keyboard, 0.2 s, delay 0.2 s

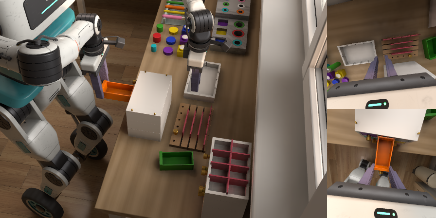R -197 975 917, 5 100 -1, -21 0 -98, 49. L 110 982 942, 0 100 0, -22 0 -98, 25. Base. Camera 1090, 0 76 65, 100 0 0

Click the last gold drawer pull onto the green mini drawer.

R> d20 s4 x10
